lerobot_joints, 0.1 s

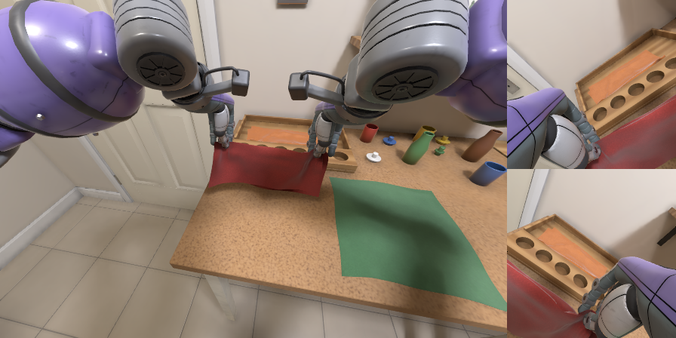R joints 151 40 -97 122 -109 83 -94, 517 -76 146, 3 0 -100, 100 -3 3, 0, tips 15 47 121, 26 55 125, 4 56 124, -12 51 122. L joints 126 46 -69 124 63 -96 70, 523 116 147, 3 0 -100, -100 2 -3, 0, tips 17 -47 122, 20 -59 127, 4 -55 124, -13 -50 122. Torso joints 253. Base. Head 8 42. Camera 214 12 361, 74 10 -67, 14 -99 0
{"right_j1.pos": 150.5, "right_j2.pos": 39.5, "right_j3.pos": -97.2, "right_j4.pos": 122.5, "right_j5.pos": -109.2, "right_j6.pos": 83.2, "right_j7.pos": -93.8, "right_grip.pos": 0, "right_thumb_x.pos": 15.5, "right_thumb_y.pos": 46.6, "right_thumb_z.pos": 121.1, "right_index_x.pos": 26.3, "right_index_y.pos": 55.1, "right_index_z.pos": 125.1, "right_middle_x.pos": 3.6, "right_middle_y.pos": 55.7, "right_middle_z.pos": 124.4, "right_ring_x.pos": -12.3, "right_ring_y.pos": 51.3, "right_ring_z.pos": 121.7, "left_j1.pos": 125.5, "left_j2.pos": 45.8, "left_j3.pos": -68.6, "left_j4.pos": 123.7, "left_j5.pos": 62.7, "left_j6.pos": -96.1, "left_j7.pos": 69.8, "left_grip.pos": 0, "left_thumb_x.pos": 16.6, "left_thumb_y.pos": -46.6, "left_thumb_z.pos": 121.7, "left_index_x.pos": 20.2, "left_index_y.pos": -59.2, "left_index_z.pos": 126.5, "left_middle_x.pos": 4.1, "left_middle_y.pos": -54.5, "left_middle_z.pos": 124.3, "left_ring_x.pos": -12.6, "left_ring_y.pos": -50.1, "left_ring_z.pos": 121.7, "t1.pos": 253.3, "forward.pos": 0.0, "left.pos": 0.0, "turn_left.pos": 0.0, "pan.pos": 8.0, "tilt.pos": 42.0}

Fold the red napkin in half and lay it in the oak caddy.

{"right_j1.pos": 149.9, "right_j2.pos": 40.0, "right_j3.pos": -97.3, "right_j4.pos": 126.1, "right_j5.pos": -108.7, "right_j6.pos": 84.5, "right_j7.pos": -91.0, "right_grip.pos": 0, "right_thumb_x.pos": 18.8, "right_thumb_y.pos": 68.5, "right_thumb_z.pos": 109.4, "right_index_x.pos": 20.2, "right_index_y.pos": 38.4, "right_index_z.pos": 117.3, "right_middle_x.pos": 4.4, "right_middle_y.pos": 47.4, "right_middle_z.pos": 120.4, "right_ring_x.pos": -12.3, "right_ring_y.pos": 51.3, "right_ring_z.pos": 121.7, "left_j1.pos": 124.3, "left_j2.pos": 46.9, "left_j3.pos": -68.5, "left_j4.pos": 127.5, "left_j5.pos": 63.6, "left_j6.pos": -97.6, "left_j7.pos": 72.3, "left_grip.pos": 0, "left_thumb_x.pos": 19.3, "left_thumb_y.pos": -69.3, "left_thumb_z.pos": 109.5, "left_index_x.pos": 19.8, "left_index_y.pos": -36.8, "left_index_z.pos": 117.2, "left_middle_x.pos": 4.6, "left_middle_y.pos": -47.4, "left_middle_z.pos": 120.6, "left_ring_x.pos": -12.6, "left_ring_y.pos": -50.5, "left_ring_z.pos": 121.7, "t1.pos": 253.3, "forward.pos": 0.1, "left.pos": 0.0, "turn_left.pos": 0.0, "pan.pos": 8.0, "tilt.pos": 42.1}
